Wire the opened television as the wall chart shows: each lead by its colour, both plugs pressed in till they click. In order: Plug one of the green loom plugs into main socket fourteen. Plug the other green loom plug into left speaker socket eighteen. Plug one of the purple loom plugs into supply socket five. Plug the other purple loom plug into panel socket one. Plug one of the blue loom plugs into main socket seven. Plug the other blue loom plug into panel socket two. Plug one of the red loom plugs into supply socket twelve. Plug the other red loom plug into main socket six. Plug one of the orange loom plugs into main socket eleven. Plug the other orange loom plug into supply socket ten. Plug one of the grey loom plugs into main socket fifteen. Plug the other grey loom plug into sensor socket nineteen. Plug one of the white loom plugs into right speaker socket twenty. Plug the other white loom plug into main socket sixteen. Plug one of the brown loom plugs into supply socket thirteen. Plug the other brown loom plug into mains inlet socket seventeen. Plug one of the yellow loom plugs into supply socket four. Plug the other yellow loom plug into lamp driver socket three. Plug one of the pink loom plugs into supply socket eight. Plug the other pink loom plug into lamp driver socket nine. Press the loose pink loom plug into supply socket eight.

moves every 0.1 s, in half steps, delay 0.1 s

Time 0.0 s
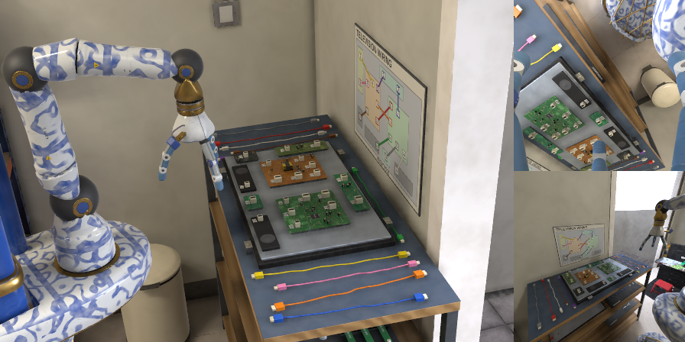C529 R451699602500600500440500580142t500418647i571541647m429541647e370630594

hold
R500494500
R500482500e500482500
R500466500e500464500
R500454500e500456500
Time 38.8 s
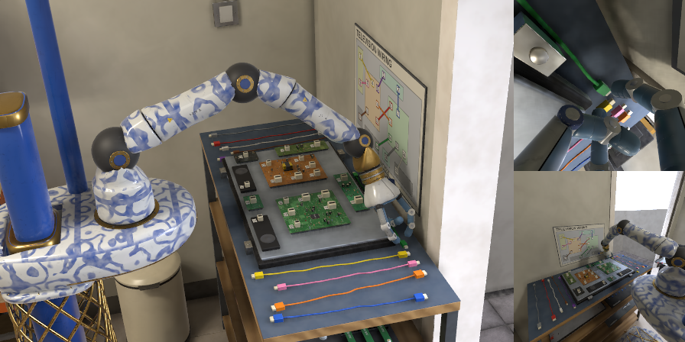C529 R568763618535584459548446431033t500529602i520511646m480511646e478666645

R504510501
Rt500498501
Rt500497503
R499506499499500499500t500496505
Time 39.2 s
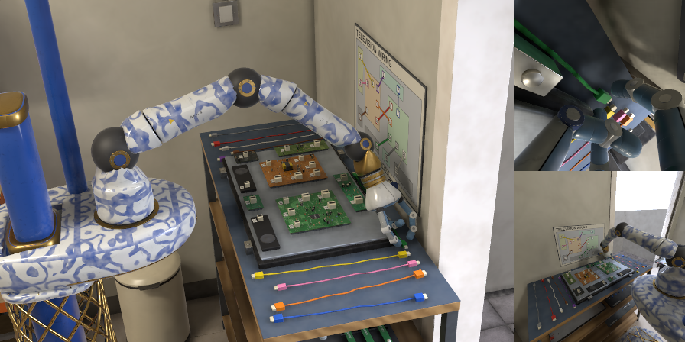C529 R569765618536583457545445430034t500530600i520511646m480511646e479669646

Rt500495507
Rt500495507
Rt500495505i492495501m508495501
Rt500496501
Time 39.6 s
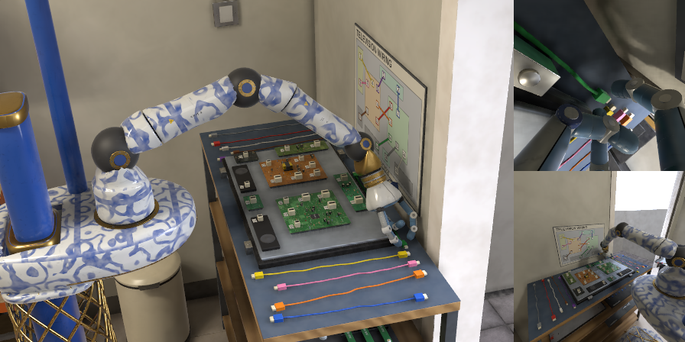C529 R570765618536583458545445430032t500527604i520511646m480511646e479669646

Rt500498498i491495500m508495501
Rt500500497i490495498m510494498
Rt500501500i492496498m509495498
Rt500502502i491495497m513493495
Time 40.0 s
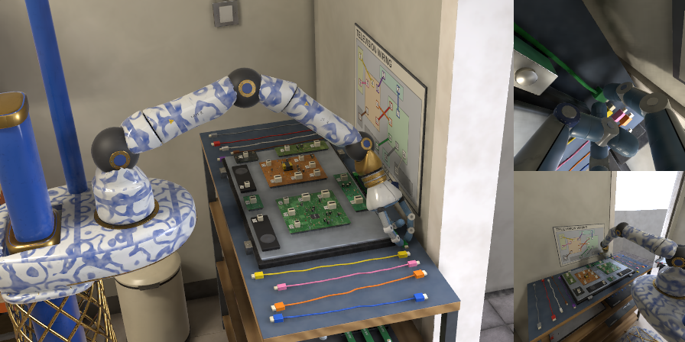C529 R570765618536583458545445429020t500527600i511506647m488507648e479669646

Rt500503501i487492494m513492494
Rt500502499i486491493
Rt500501499
Rt500499499m513494494
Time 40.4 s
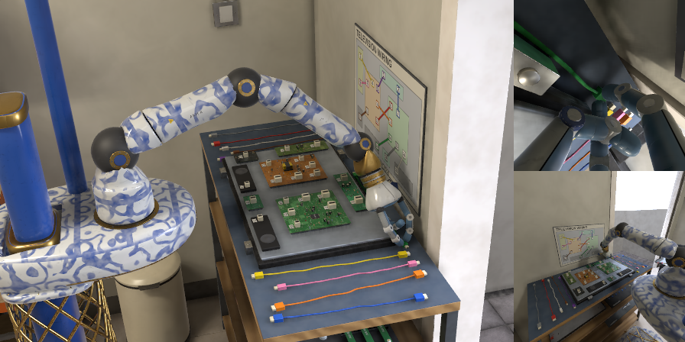C529 R570765618536582457544444430020t500530601i510505648m489506649e478669647

Rt500498500
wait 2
Rt500500501i504502500m495503500
Ri508505499m492505499
Rt500500501
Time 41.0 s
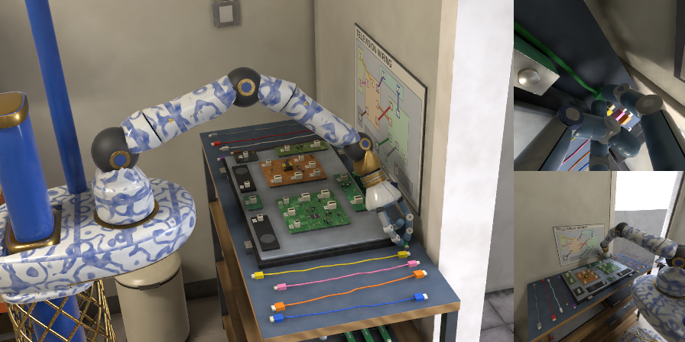C529 R570765618537582457544444430019t500528601i510506648m489506649e478669647

Ri509503499m491503499
Rt500498501i506503501m495502501
Rt500496502i502501502m499500502
Rt500495504i499500502m502499502
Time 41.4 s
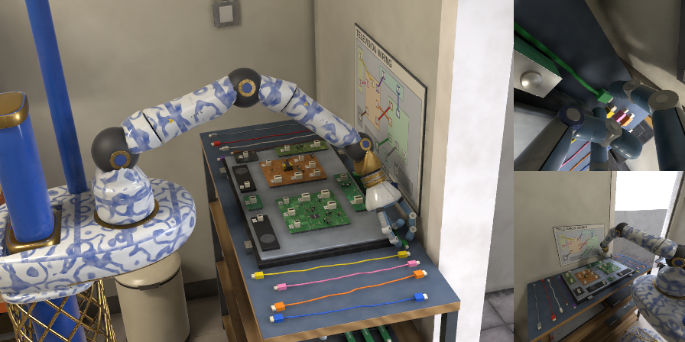C529 R570765618536583457545444430033t500529599i519510647m480511648e479669646

Rt500494507
Rt500495511i498499500m503499500
Rt500496513
Rt500498508
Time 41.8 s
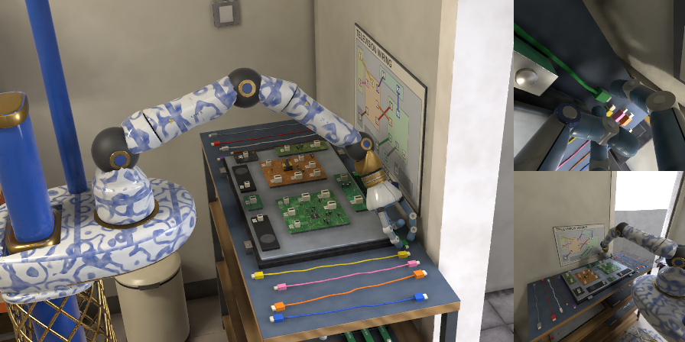C529 R570765618536583458545445429030t500526602i518510649m481510650e479669646

Rt500500501
Rt500501493
R496508502503498503500t500502492
R497506500509496505500t500501492
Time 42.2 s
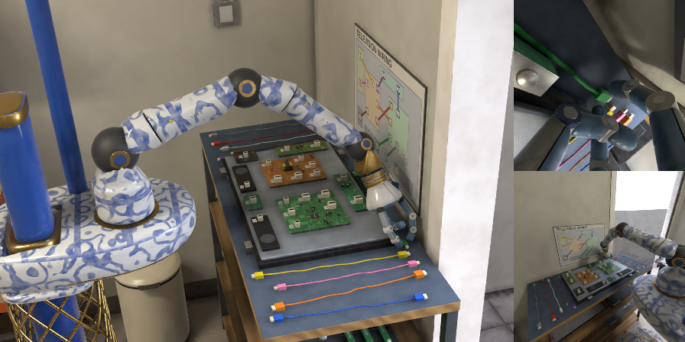C529 R570765618536583458545445429030t500528604i518510649m482510649e479669646

R498502496514496508500t500500495
R498498496519494509500t500499500
R501500499516494506500t500500504m498498500
R501502499t500500506m497497500
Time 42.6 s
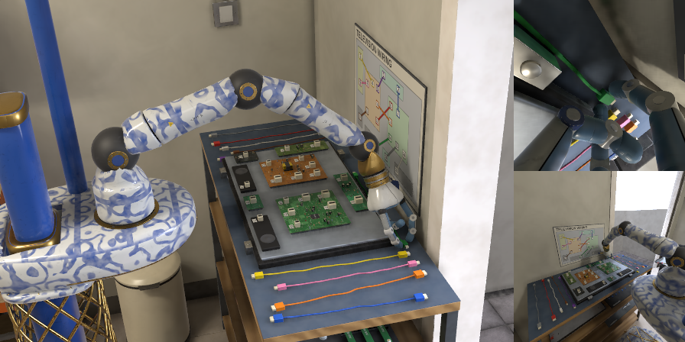C529 R569765618531590469550457425030t500529597i518510649m483510649e480666637

Rm497497500
R500504500501500501500m497496500
Rm497495500
hold
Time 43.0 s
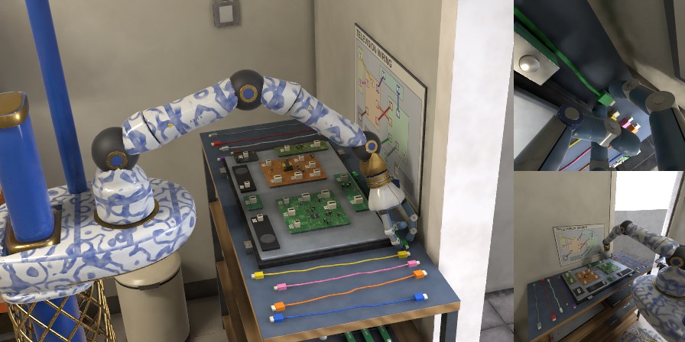C529 R570765618531590471551458425031t500529602i518510649m482510649e480666636

Rm498494501
R499504499499498504500
R499504499497496506500m499493501
R499506499495494506500m498494500
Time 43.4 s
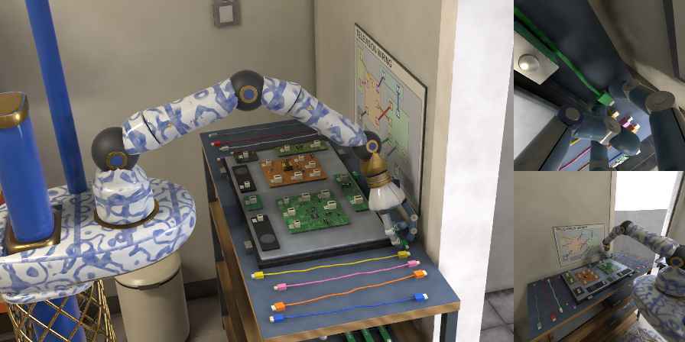C529 R570765618530591470552458426030t500529602i518510649m483510649e481667636

R499506499495494506500
Rm496497499
Rm495498499
Rm494500499
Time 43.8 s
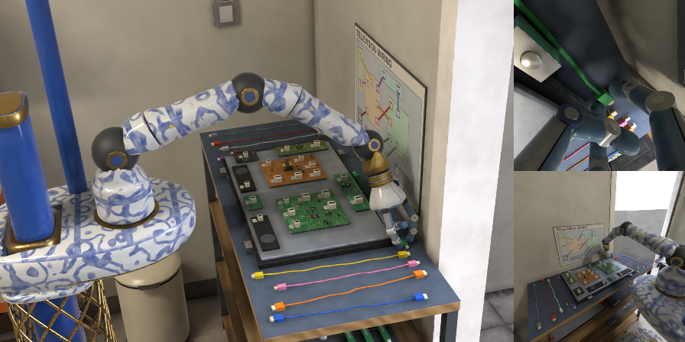C529 R570765618528590468556457429029t500529603i518510649m483508649e481668636

Rm494501500
Ri492496498m496502498
R500502500499500501500i488493497m511495498
Ri488493497m511496499
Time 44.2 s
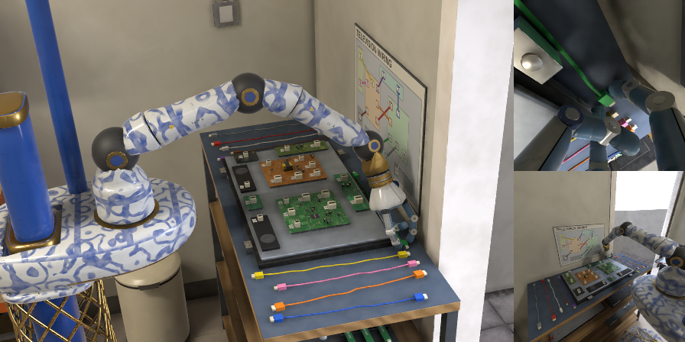C529 R570765618528591468556458429030t500529602i515509648m480509647e481669636

Ri489493497m511496500
Ri489491496
Ri488492495
Rm506498498
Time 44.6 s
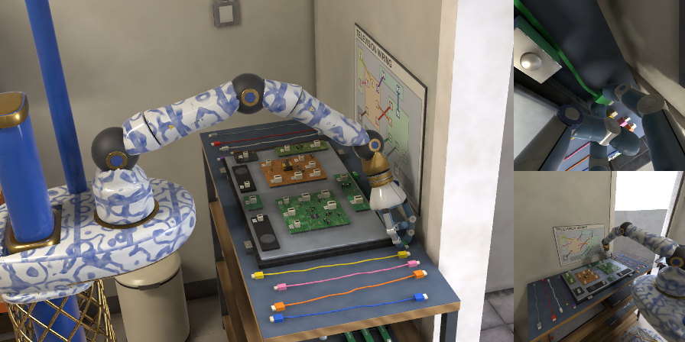C529 R570765618528590468556457429022t500529603i511506649m486506648e481669636

Rm507499498
hold
hold
R496500499
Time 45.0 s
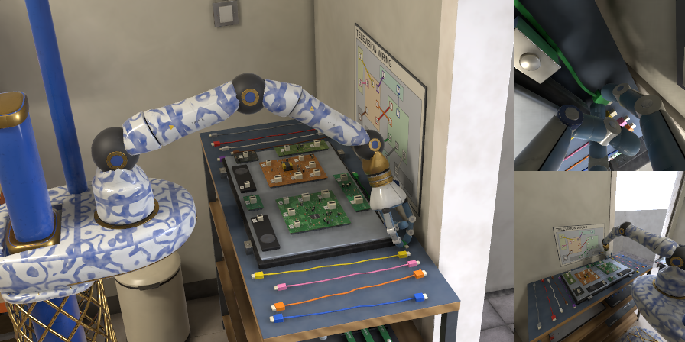C529 R570765618528590468556457429021t500529603i510505649m486506649e481669636

R491492498
R487478496
R484468496i491498496
R484472496e488466492
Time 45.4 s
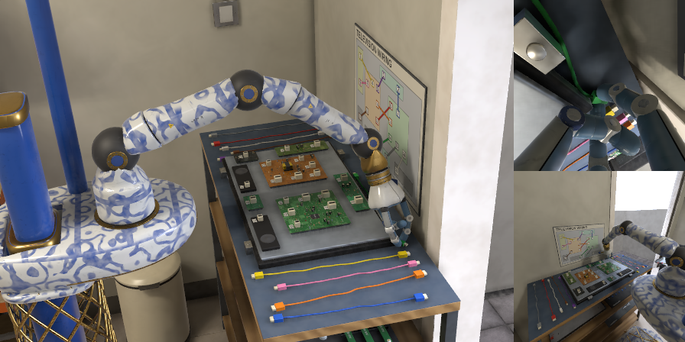C529 R568763618528590468556457429020t500529602i508501647m486506649e480665636

R489478498i495498498m503499499
Ri497499498
hold
R500498500t500499499
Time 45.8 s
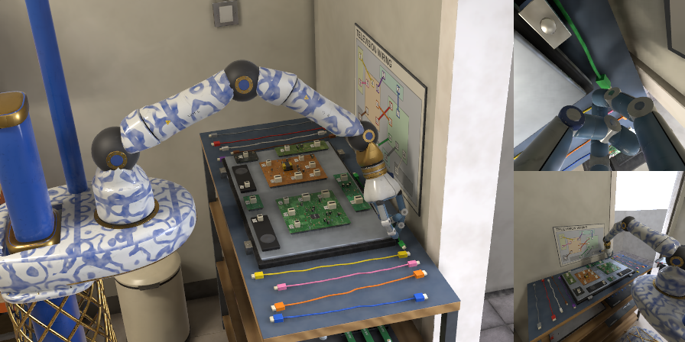C529 R566758617528590468556457429012t500529603i501499644m490506648e478660635

Rt500499498
hold
R500500500
hold
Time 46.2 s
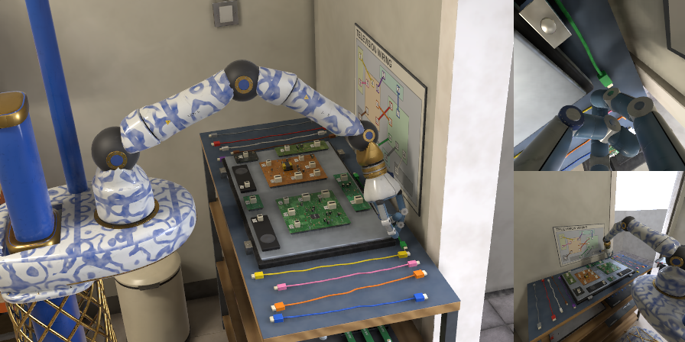C529 R566758617528591468556458429012t500528601i501498643m491506648e478660635

Rt500500501i501502500m500500499
Ri507506500m492504499
Rt500501502
Ri508507501m491504499
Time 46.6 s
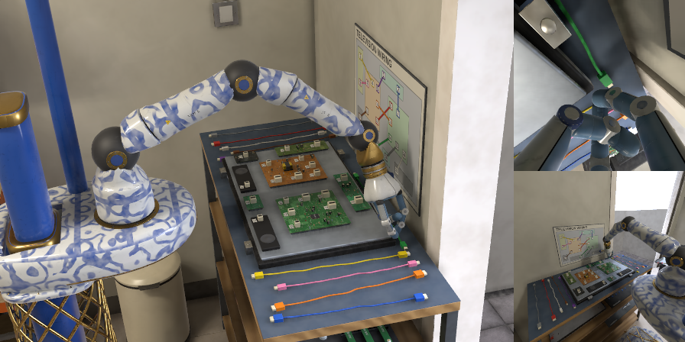C529 R566758617528591468556458429014t500528601i503500643m488508647e478660635

Ri511507503m494503500
Rt500500498i512507503
Rt500499498i511506503
hold
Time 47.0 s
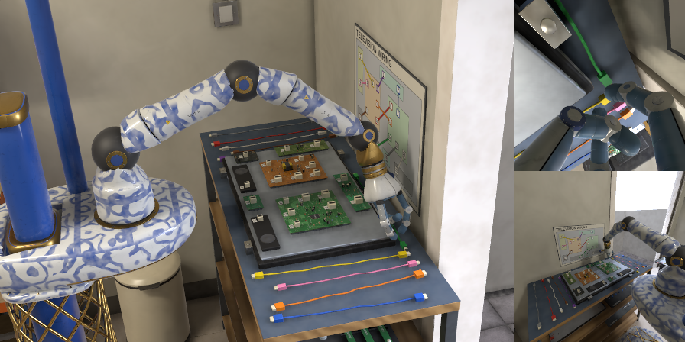C529 R566758617528591468556458429029t500529602i515508646m481511647e478660635

hold
hold
R500500500t500500501
R503504500501502499500
R506510497501504499500t500501502
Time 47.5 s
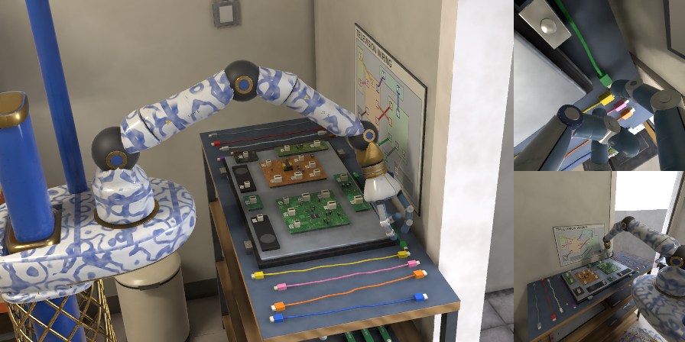C529 R566758617528591468556458429033t500528601i520511647m481511647e478660635

R508518497501506499500
R510524498501506499500
R511524500501504499500
R507522501501504499500
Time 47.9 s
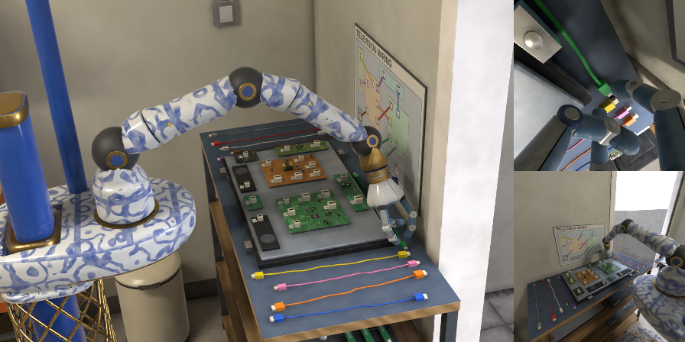C529 R568763617527591468553458426033t500529603i520511647m481511647e481666635

R504514501
R503508500
hold
hold
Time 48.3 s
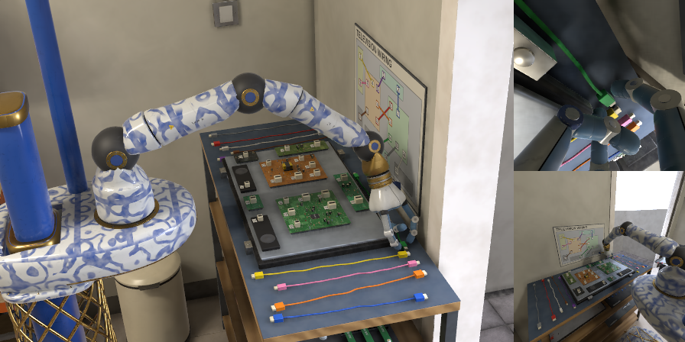C529 R569765617527591468551458425033t500529603i520511647m481511647e481668635

R500500500
hold
Ri491495500m508495500
Ri491495501m508495501
Ri491495500m509495500
Ri490495498m509495500
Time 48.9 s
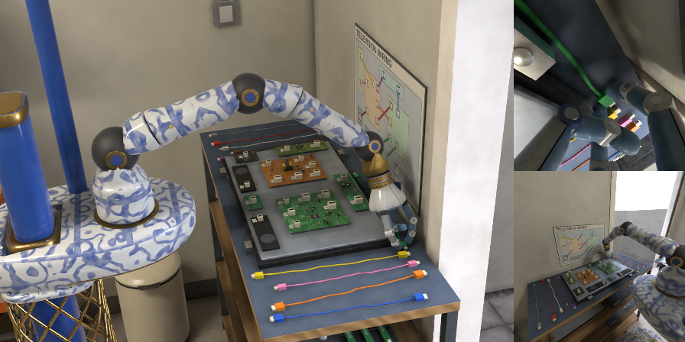C529 R569765617527591468551458425026t500529603i514508648m485509648e481668635

Ri488494496m510494499
Ri487494495m511493498
Rm511493496
Ri490498496m512494495
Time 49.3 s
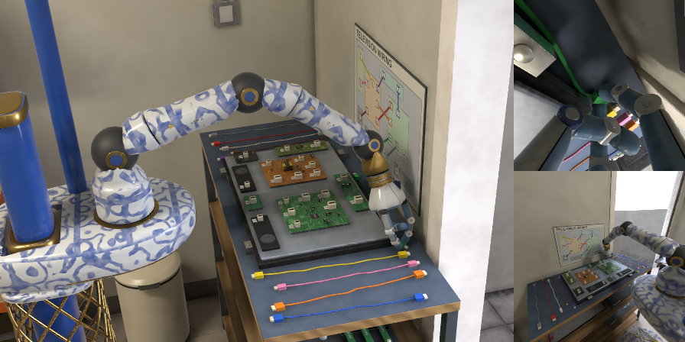C529 R569765617527590467551458425020t500529603i508502647m486507651e481668635

Ri491501497m512494495
Rm512493495
hold
Ri491501497
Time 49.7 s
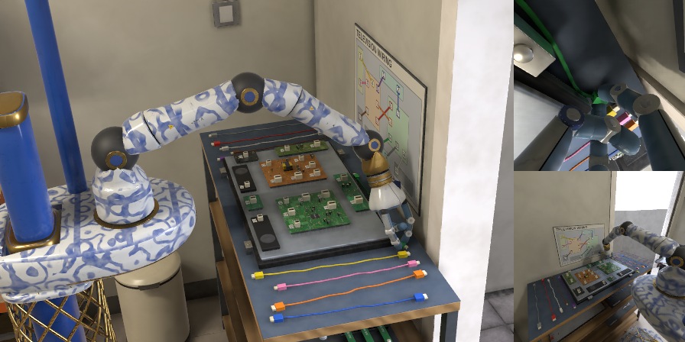C529 R569765617527590467551457426020t500529603i509502647m486507651e481668635

Ri491502497m512492494
hold
R499502501
R497496503t500499498i492502497m512491494
R497490503
R496486502i492503497
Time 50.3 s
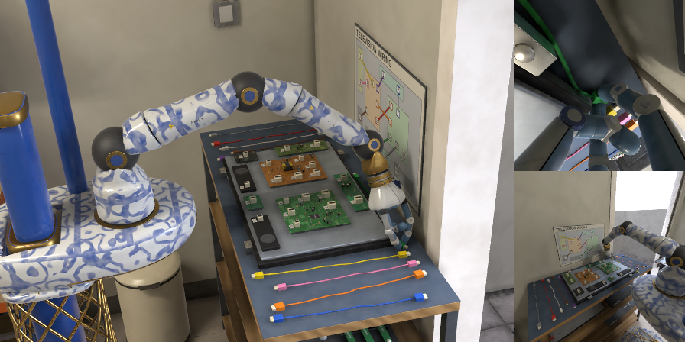C529 R569764617527591467552458425020t500529602i509502647m485506650e481667635

R496492502m512495495
Ri493495496m509496497
Rt500500501m508495497
Ri495493497m509494497
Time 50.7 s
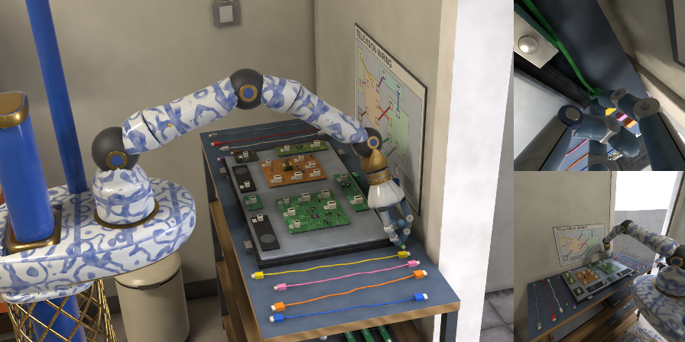C529 R568763617527591468551458425014t500528601i503506645m490504649e480665635

R500500503i496495498m510494496
Rt500501501i497496498
Ri497498498m511494496
Rt500500499
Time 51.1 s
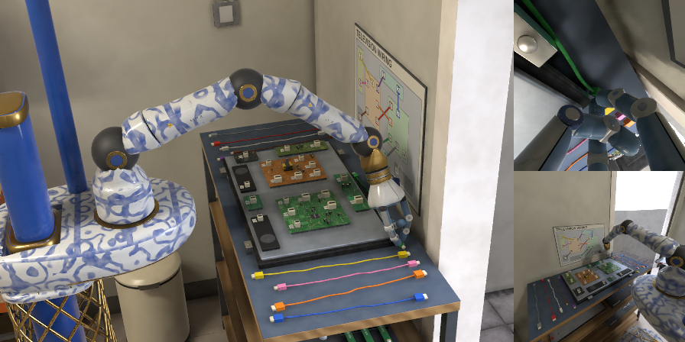C529 R568762617528591468551458425012t500528602i502503646m490503650e480665635

Rt500499498
Ri497498498m510493495
Ri498499499
Ri503502500m499500500
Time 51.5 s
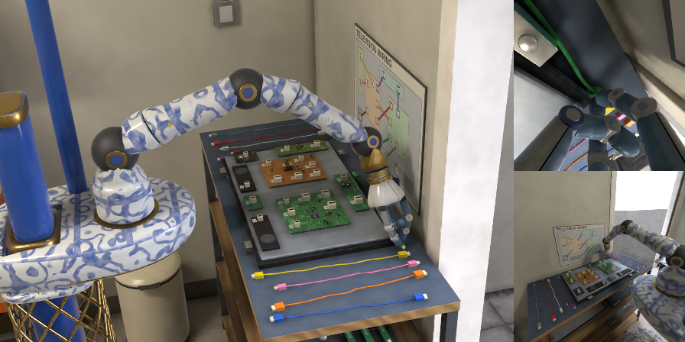C529 R568762617527591467551458425012t500528601i503503645m490503651e480665635

Rt500501501i508505500m492506500
Ri508504500m493506500
Rt500501502i510505501m493506500
Ri511505502m492505499
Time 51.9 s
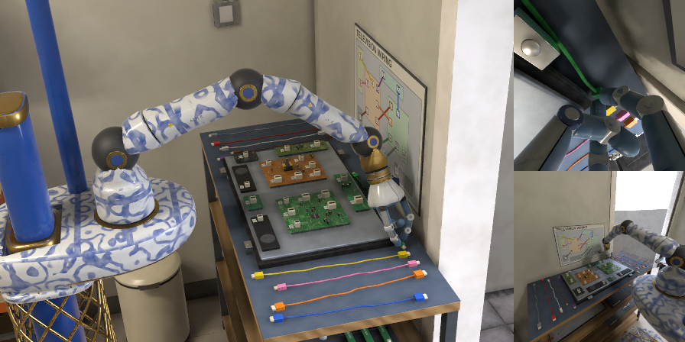C529 R568763617527591468552458425020t500528601i508506645m486507651e480665636

Rm494504499
Rt500500499i506503501
Rt500499498m499501498
Rm501500497
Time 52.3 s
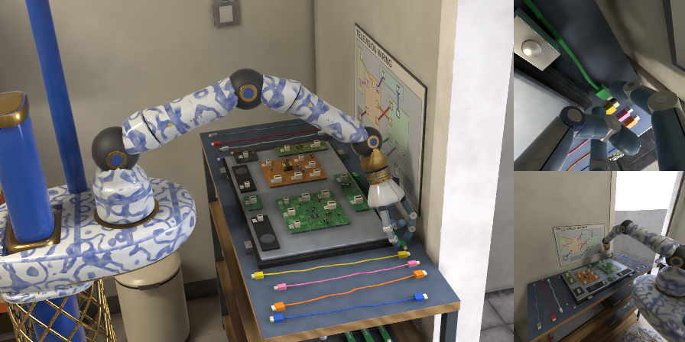C529 R568763617527591468552458425033t500529602i518511647m479511650e480665636

hold
Rm501500498
Rt500500501
hold
Rt500501502
R500506500497500500500
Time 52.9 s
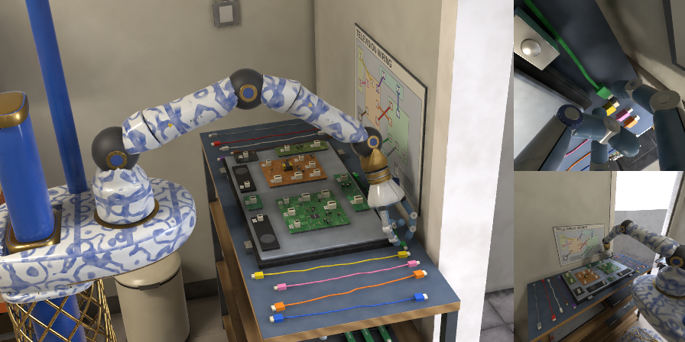C529 R568763617527591468552458425032t500528601i519511647m481511647e480665635

R503510500496498502500
R503512500496496502500
R501512499496496502500
R501508501
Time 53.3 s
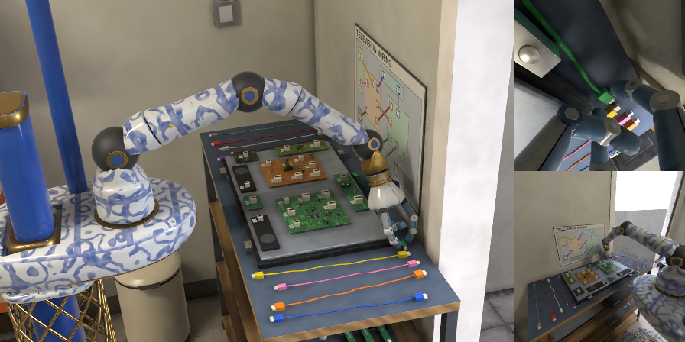C529 R569765617527590466553456428033t500529603i519511647m481511647e481667636

hold
hold
hold
Ri492495500m509495500
Ri491494500
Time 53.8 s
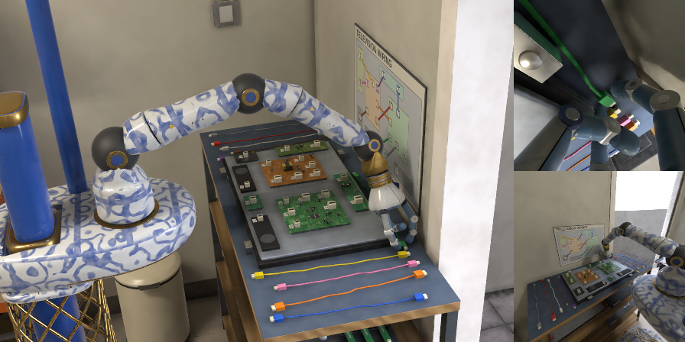C529 R569766617527590465554456428033t500529603i519511647m481511647e481669637

hold
R499500499i493495499m506496499
Ri490494496m508496498
Ri487492494m510495497
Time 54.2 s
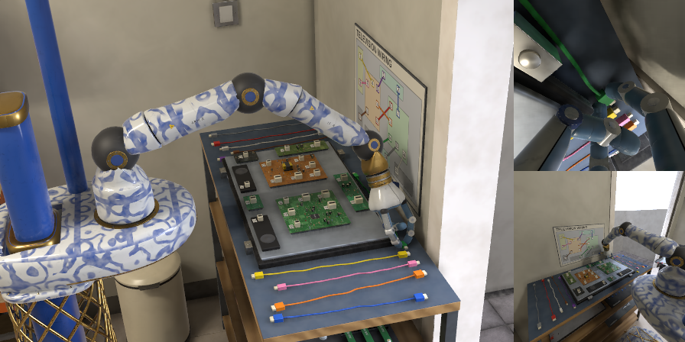C529 R569765617527590465554456428023t500529603i514508649m488507648e481668637

Ri485491491m511495495
Ri484492491m512495494
Ri484494491m512496493
Ri483498491m511498494
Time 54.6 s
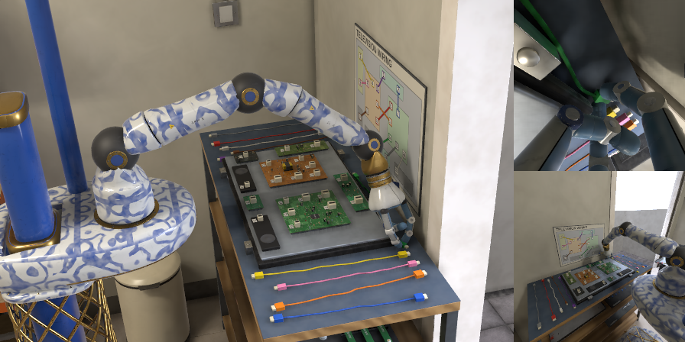C529 R569765617527590465554456428019t500529603i511503647m488505648e481668637

Ri483501491m511499493
Rt500500499i482504492m512500494
Ri483507493m514500493
hold
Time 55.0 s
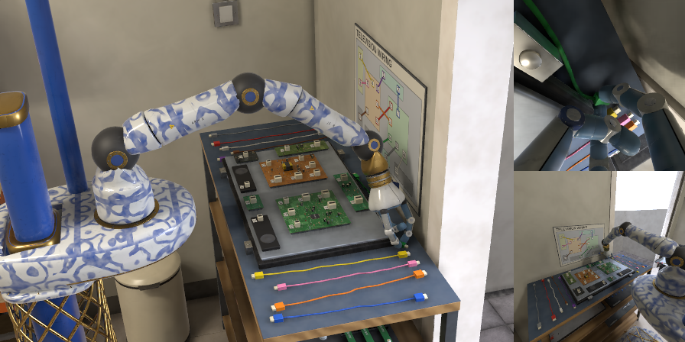C529 R569765617527590465554456428020t500529602i509504645m486507647e481668637

hold
R500494500
R497488500
R496486502
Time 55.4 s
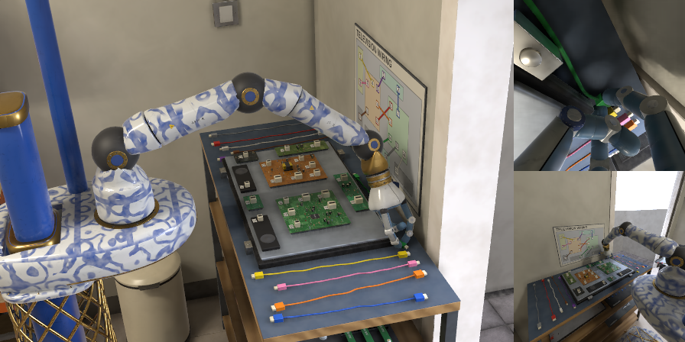C529 R568765617527590465554456428023t500529602i507509645m485509648e481667637

R496486502
R499490501
hold
R500500500
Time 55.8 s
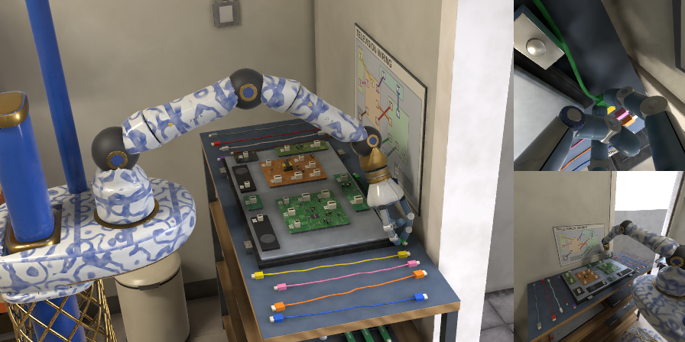C529 R568763617527590465554456428023t500529602i507509645m485509648e480666637

hold
hold
R497496497
R493490493
R488486484500504500500
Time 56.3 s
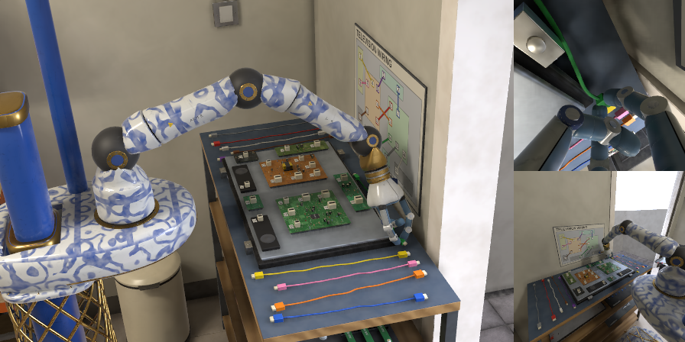C529 R567762617527590465554456428020t500529602i504511644m489509646e480664637

R483482471501508501500
R482484454501512501500i508495503m499498501
R483486438501518501500
R481490426501524501500
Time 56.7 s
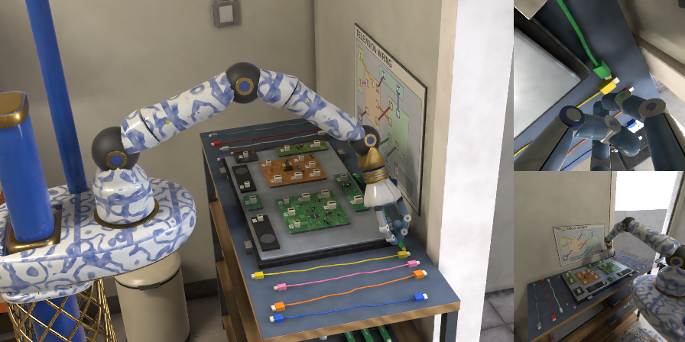C529 R564759609524590464549457424017t500529602i505509644m491507646e479661634

R480496422500528500500
R478502420500532500500t500500501
R477504419500534500500
R478508426500532500500
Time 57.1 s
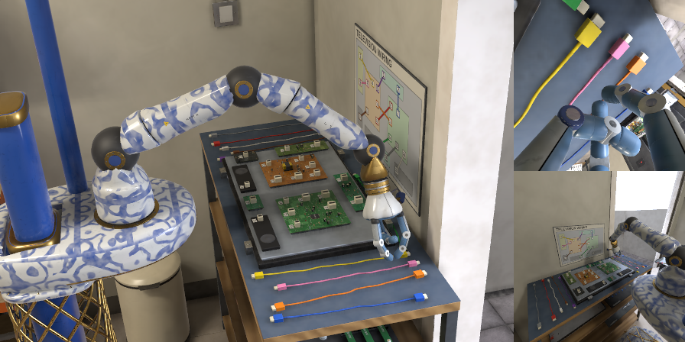C529 R559758589514591460527458414018t500529602i510506646m490506646e480661626

R480510436497528500500
R484514447497524500500t500499498
R487518461497516500500
R490518475500508500500
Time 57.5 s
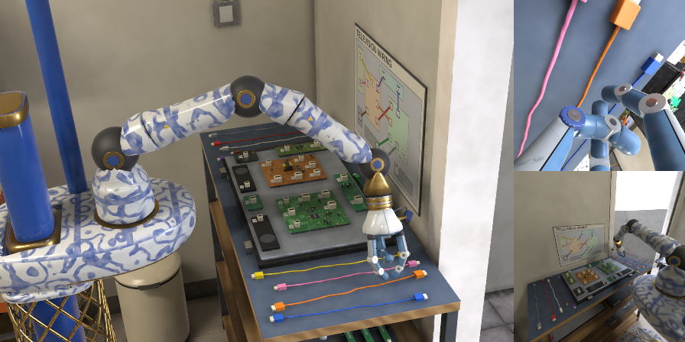C529 R555762577506590457512456411018t500528601i510506646m490506646e482666622

R495516487500504500500
R498512493
R500508497
R499504499t500501501
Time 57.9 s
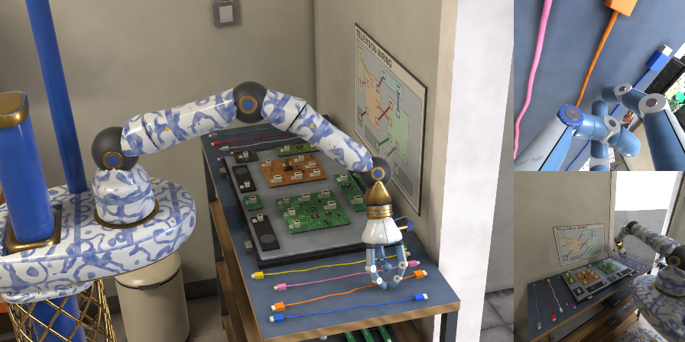C529 R554764575505590457510456411018t500528601i510506646m490506646e482668621

hold
Rt500501501
Rt500500501
Rt500499499i510505500m491505500
Rt500499498i509505500
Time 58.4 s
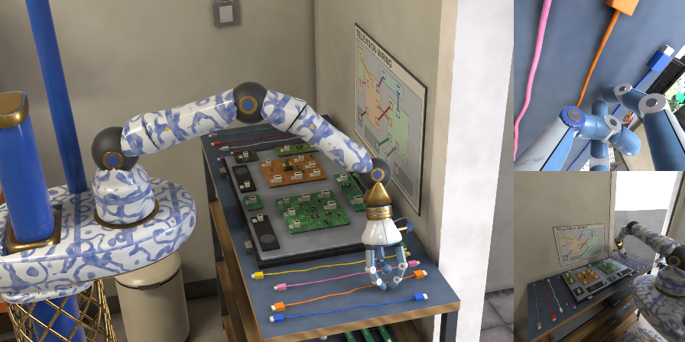C529 R554765575505590457510456411019t500529602i510506646m490506646e483668621

Ri510505500m490505500
Ri506504500m494503500
hold
Rt500500501
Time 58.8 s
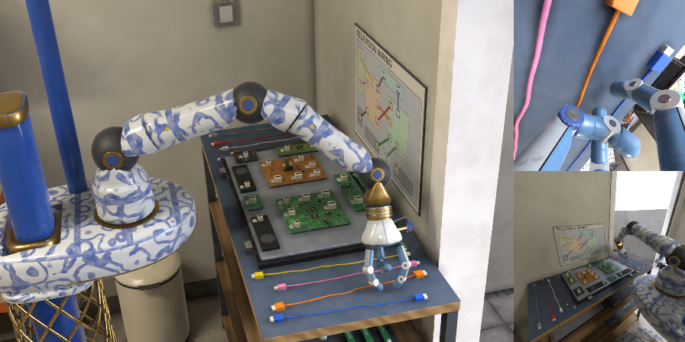C529 R554765575505590457510456411033t500528600i520511646m480511646e483668621

Rt500500502
Rt500501502
hold
Ri500500501
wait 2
R500492500
R500482500
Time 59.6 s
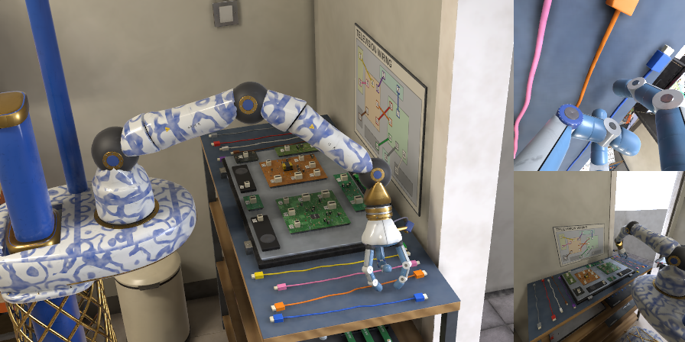C529 R554765575505590457510456411036t500529602i521512647m479512646e483668621

R500470503502492504500
R500464506505482507500
R499466510509468514500
R499466513512454519500
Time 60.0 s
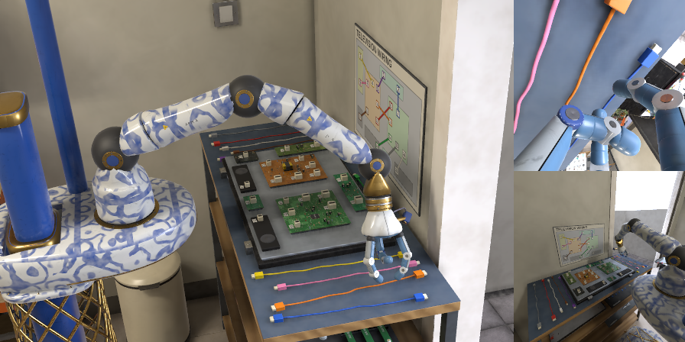C529 R554758576506591460521459411036t500529602i521512647m479512646e481663620

R502472515514442521500
R502478518514436521500
R502480521515432519500
R502478521516432518500
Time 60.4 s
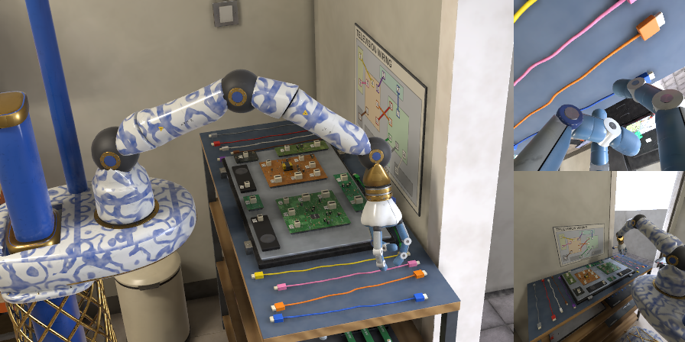C529 R555752580508596472564473428036t500529602i521512647m479512646e478657613

R501480520516430515500
R501480520516430512500
R501480520515428511500e485494454
R501482520513430507500
